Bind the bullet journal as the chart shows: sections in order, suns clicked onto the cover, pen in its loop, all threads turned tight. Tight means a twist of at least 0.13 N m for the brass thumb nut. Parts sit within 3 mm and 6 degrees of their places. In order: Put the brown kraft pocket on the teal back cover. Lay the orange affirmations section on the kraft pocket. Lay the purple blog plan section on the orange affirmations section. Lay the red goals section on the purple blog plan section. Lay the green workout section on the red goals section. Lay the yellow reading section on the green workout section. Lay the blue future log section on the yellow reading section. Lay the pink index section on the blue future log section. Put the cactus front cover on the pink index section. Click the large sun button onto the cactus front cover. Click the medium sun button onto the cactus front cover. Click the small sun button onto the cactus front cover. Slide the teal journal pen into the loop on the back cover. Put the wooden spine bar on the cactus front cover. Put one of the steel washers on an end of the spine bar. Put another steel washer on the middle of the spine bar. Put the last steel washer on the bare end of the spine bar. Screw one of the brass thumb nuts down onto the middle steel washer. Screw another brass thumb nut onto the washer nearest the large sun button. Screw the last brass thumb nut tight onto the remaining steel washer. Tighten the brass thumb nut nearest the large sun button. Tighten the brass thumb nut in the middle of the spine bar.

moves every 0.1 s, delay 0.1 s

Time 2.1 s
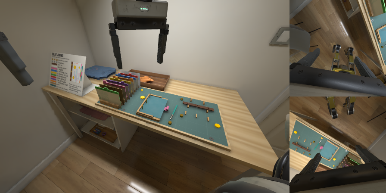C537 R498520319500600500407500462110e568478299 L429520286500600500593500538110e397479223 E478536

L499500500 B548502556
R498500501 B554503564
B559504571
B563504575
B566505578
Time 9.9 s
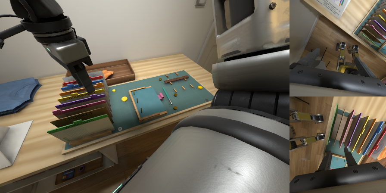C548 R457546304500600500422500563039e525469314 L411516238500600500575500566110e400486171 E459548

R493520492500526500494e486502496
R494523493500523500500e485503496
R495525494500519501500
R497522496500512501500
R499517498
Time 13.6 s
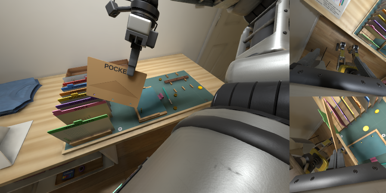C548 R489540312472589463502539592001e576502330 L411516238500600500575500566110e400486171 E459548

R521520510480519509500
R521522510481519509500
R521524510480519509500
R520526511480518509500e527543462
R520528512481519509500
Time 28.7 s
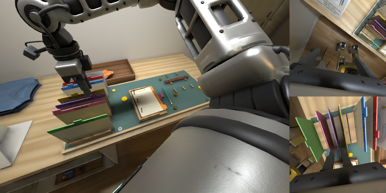C548 R448561315500600499466501594023e517493331 L411516238500600500575500566110e400486171 E459548

R500504500
hold
hold
R500509500
R500518500
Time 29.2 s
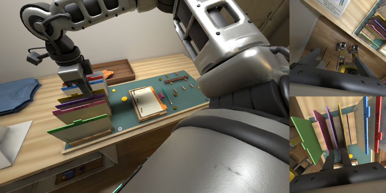C548 R448564315500600500466500594023e516494332 L411516238500600500575500566110e400486171 E459548

R501521500
R500519500
R500512500
hold
hold
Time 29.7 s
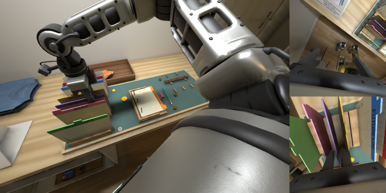C548 R448573315500600500466500594023e515498333 L411516238500600500575500566110e400486171 E459548

R500500500500500500477
R500500500
hold
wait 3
R503481501
R508462503
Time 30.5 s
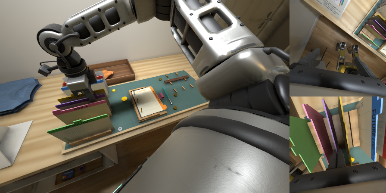C548 R448573315500600500466500594002e515498333 L411516238500600500575500566110e400486171 E459548

R519449507e527477497
R529445511
R535443512
R536445512499501500500
R537456510495505502500
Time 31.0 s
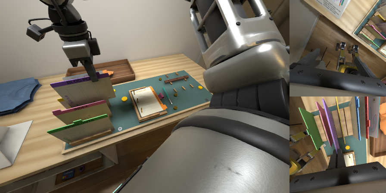C548 R457550318499600500466500594002e530488332 L411516238500600500575500566110e400486171 E459548

R536472508490509504500
R533492504485514506500e547515505
R529506501481518508500e549524506
R527512500480519509500e550531504
R526514500480519509500e549535500
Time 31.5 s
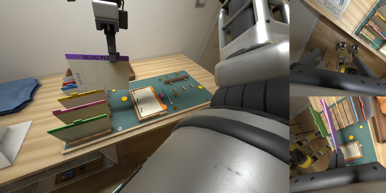C548 R477536322488597481484517597002e555493334 L411516238500600500575500566110e400486171 E459548

R525515500480519509500e548537495
R525515501480519509500
R525517501480519509500
R524520501480518509500
R524522502480518509500
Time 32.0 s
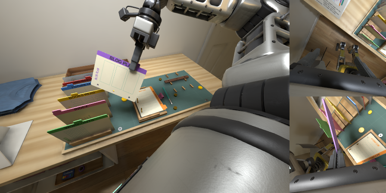C548 R491544322460580456511552585002e581514330 L411516238500600500575500566110e400486171 E459548

R523524503480519509500
R523526504480519509500
R523528504481519509500
R523529504481519508500e524532458
R523530505480518508500
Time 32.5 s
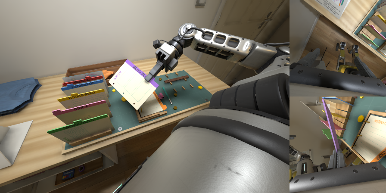C548 R503557324431553450524582552002e601535312 L411516238500600500575500566110e400486171 E459548

R523530506480518509500
R523530506481518509500
R518527504485515507500e507517469
R512524503490510504500e503514480
R506517502495505502500e501508491
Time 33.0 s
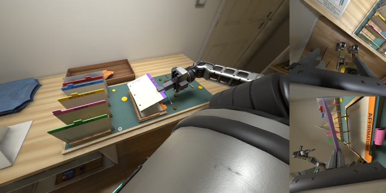C548 R514572326412526461522596515002e608547292 L411516238500600500575500566110e400486171 E459548

R503510501
R501504500
hold
R499500500
hold
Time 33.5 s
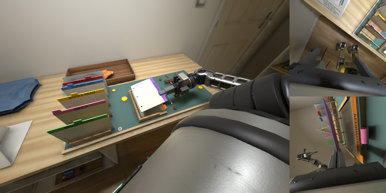C548 R517578327409521465520598508002e609549290 L411516238500600500575500566110e400486171 E459548

R500501500
R500503500
R500506500500501501500
R500508500
R500510500500500500500
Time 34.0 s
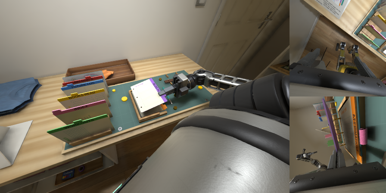C548 R517579327409521465520598508002e608549290 L411516238500600500575500566110e400486171 E459548

R499513500501500498500
R498514500501500497500
R498509500
R499503500500500499500
hold
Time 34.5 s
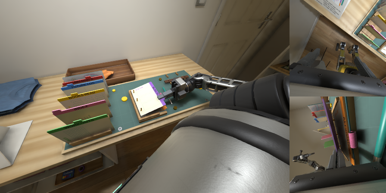C548 R516585327409523466522597508002e608549291 L411516238500600500575500566110e400486171 E459548

hold
R500500500500500500512
hold
hold
hold
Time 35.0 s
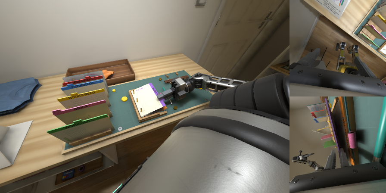C548 R516586327409524466523597508014e608549292 L411516238500600500575500566110e400486171 E459548

R502500501
R513500504
R524498508e502501492
R527491510
R521482509501499500500
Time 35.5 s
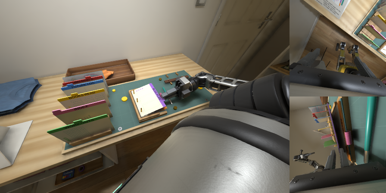C548 R521585329409524466523597508014e609549290 L411516238500600500575500566110e400486171 E459548

R502472506506495498500
R481467504511489495504
R465472504515485492500
R457479505517483492500
R454482505518482492500
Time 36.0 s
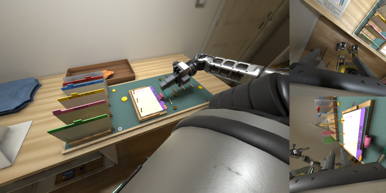C548 R516571333418538457527592529018e607542298 L411516238500600500575500566110e400486171 E459548

R454482504518481492503
R455484504519482492500
R455485506519482492500
R455487507518482491500
R455489507519482491500
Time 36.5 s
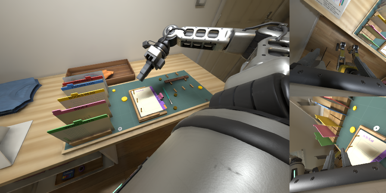C548 R492562335443566450523571567021e589524326 L411516238500600500575500566110e400486171 E459548

R455492507519482492500
R455493508519482492503
R455495509519482492500
R455496509519482492500e433473506
R455498509518482491500e432476499
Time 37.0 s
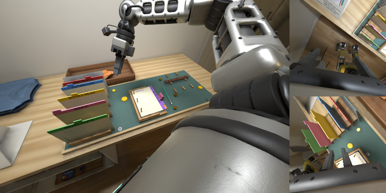C548 R470559339468586461506543590024e556506339 L411516238500600500575500566110e400486171 E459548

R455499509519482491500e432481493
R455500509519482492500
R456500510519482492500
R459504510517484493500
R466509508514486494500
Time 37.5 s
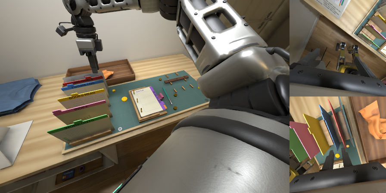C548 R443558345495599489475509596024e520498335 L411516238500600500575500566110e400486171 E459548

R480514506509492496500
R493515503504497499500
R499510502
hold
hold
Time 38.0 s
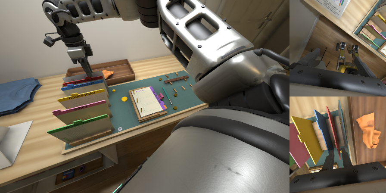C548 R436564347500600500465500594024e506501330 L411516238500600500575500566110e400486171 E459548

hold
R501509500
R500518500
R500522500
R500520500
R501512500
